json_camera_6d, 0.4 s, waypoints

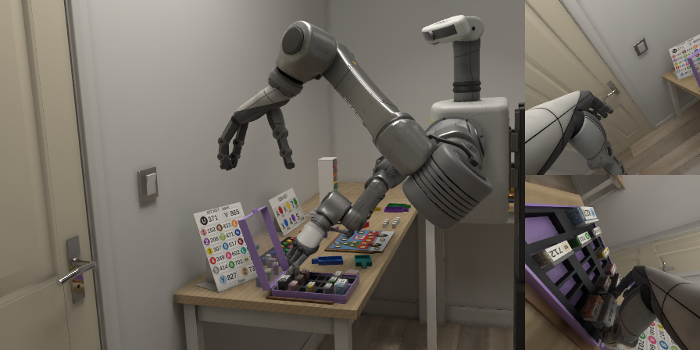R 91 282 1788, -49 81 33, -39 14 -91, 33, tips 13 16 134, 17 82 135, 7 48 68, -12 47 60. L -4 -25 1137, 6 99 16, 93 1 -38, 104, tips 9 10 133, 25 -112 135, 7 -113 135, -11 -113 131. Base. Camera 609, -6 -99 -16
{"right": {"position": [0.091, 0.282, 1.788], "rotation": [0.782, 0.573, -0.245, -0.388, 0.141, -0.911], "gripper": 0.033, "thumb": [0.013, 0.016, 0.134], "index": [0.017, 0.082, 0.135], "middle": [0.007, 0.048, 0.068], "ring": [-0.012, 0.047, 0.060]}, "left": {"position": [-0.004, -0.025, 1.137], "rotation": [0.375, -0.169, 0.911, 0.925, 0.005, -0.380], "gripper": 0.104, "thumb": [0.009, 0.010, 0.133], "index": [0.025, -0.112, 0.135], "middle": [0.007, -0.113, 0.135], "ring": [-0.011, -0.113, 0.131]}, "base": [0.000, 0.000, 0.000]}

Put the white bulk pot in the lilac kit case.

{"right": {"position": [0.091, 0.281, 1.787], "rotation": [0.783, 0.573, -0.244, -0.387, 0.141, -0.911], "gripper": 0.035, "thumb": [0.013, 0.015, 0.134], "index": [0.017, 0.084, 0.135], "middle": [0.007, 0.048, 0.068], "ring": [-0.012, 0.047, 0.060]}, "left": {"position": [-0.004, -0.025, 1.137], "rotation": [0.375, -0.169, 0.912, 0.925, 0.005, -0.380], "gripper": 0.104, "thumb": [0.009, 0.010, 0.133], "index": [0.025, -0.112, 0.135], "middle": [0.007, -0.113, 0.135], "ring": [-0.011, -0.113, 0.131]}, "base": [0.000, 0.000, 0.000]}
